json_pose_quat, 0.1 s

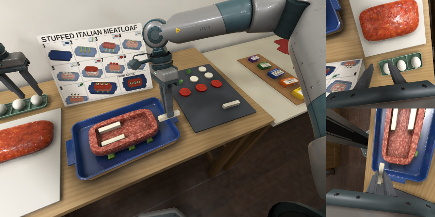R 476 -83 112, -33 -9 -94, 91 23 -35, 17. L 668 459 98, 0 0 -100, -17 99 0, 54. Base. Head -9 49. Camera 133 -10 545, 64 -10 -76, -15 -99 0
{"right": {"position": [0.476, -0.083, 0.112], "rotation": [0.105, -0.602, -0.779, 0.141], "gripper": 0.017}, "left": {"position": [0.668, 0.459, 0.098], "rotation": [0.001, 0.083, -0.997, 0.001], "gripper": 0.054}, "base": [0.000, 0.000, 0.000], "head": [-0.151, 0.863]}

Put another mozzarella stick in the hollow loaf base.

{"right": {"position": [0.468, -0.009, 0.113], "rotation": [0.129, -0.589, -0.779, 0.172], "gripper": 0.016}}
